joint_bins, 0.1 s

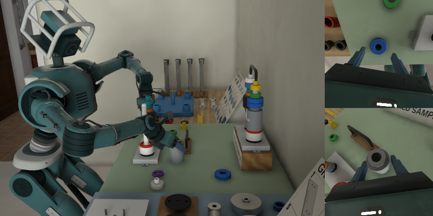R joints 82 52 -96 116 -121 36 28, 495 -86 59, 49 56 -67, 75 -66 0, 66. L joints 108 63 -113 131 -88 80 51, 339 235 62, 0 0 -100, -26 -97 0, 74. Torso joints 288. Base. Camera 577 -1297 596, -10 95 -29, 99 9 -5

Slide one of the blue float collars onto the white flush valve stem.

128 128 127 128 126 127 130 152 128 128 128 128 128 128 128 170 128 128 128 128
